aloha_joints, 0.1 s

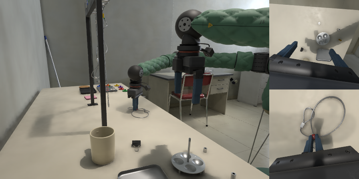R joints 93 38 -99 80 94 -83 77, 925 -240 16, 0 0 -100, 58 81 0, 9. L joints 102 40 -91 91 99 -97 51, 849 203 211, 0 0 -100, 0 100 0, 110. Torso joints 459. Camera 1112 688 351, -19 -96 -23, -98 19 0
[1.788, 0.703, -1.588, 1.584, 1.730, -1.688, 0.889, 1.00, 1.631, 0.657, -1.734, 1.394, 1.635, -1.447, 1.349, 0.08, 0.459]

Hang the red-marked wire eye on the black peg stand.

[1.788, 0.703, -1.588, 1.584, 1.730, -1.688, 0.889, 1.00, 1.630, 0.657, -1.734, 1.395, 1.634, -1.446, 1.349, 0.00, 0.459]
